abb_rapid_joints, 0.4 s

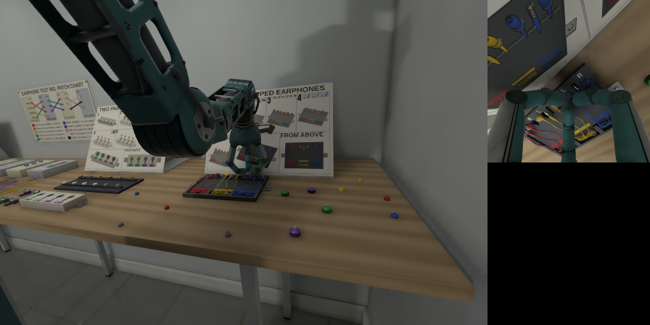R joints -57 25 80 12 -66 162, 339 436 27, 0 0 -100, -28 -96 0, 15, tips 0 -16 136, 14 8 137, -13 8 136. Torso joints 685. Base. Camera 195 -172 255, 20 93 -30, 97 -24 -10
MoveAbsJ [-56.9,24.9,79.8,11.8,-66.2,162.2], vmax, fine, tool0;
g_MoveTo 14.5;
Set_thumb [0.0,-15.6,136.4];
Set_index [13.7,7.9,136.7];
Set_middle [-13.3,7.7,136.2];
Set_torso [685.3];
Set_base [0.0,0.0,0.0];

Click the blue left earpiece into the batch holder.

MoveAbsJ [-56.3,24.4,83.5,18.5,-72.0,152.1], vmax, fine, tool0;
g_MoveTo 2.2;
Set_thumb [0.0,-8.3,136.4];
Set_index [7.1,4.0,136.8];
Set_middle [-7.9,4.9,136.3];
